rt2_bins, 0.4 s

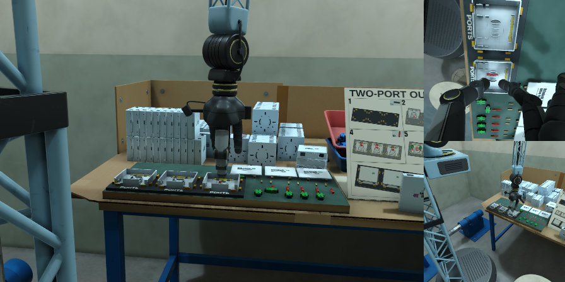R 559 -16 77, 0 1 -100, 93 36 1, 17, tips 0 -22 176, 30 125 157, 0 19 178, -30 125 156. Base. Camera -257 -421 339, 86 46 -21, 47 -88 1

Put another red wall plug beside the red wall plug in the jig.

0 150 84 132 128 128 126 226 128 128 128 128 128 128 128 128 128 128 128 128 128 128 128
